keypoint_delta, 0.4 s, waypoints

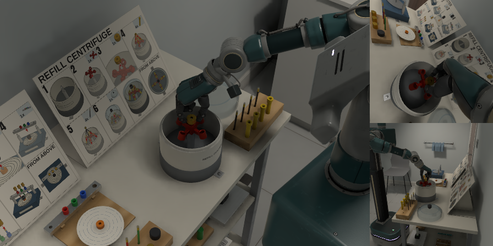R 28 1001 937, 1 100 0, -99 1 -15, 12, tips 15 28 125, 15 66 126, 6 44 74, -9 40 66, -21 39 59. Base. Camera 1169, 1 74 68, 100 -1 0

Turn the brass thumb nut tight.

R499501499485500507516499492t500512497i502485496m500500497r500500498l500500497 B500500500
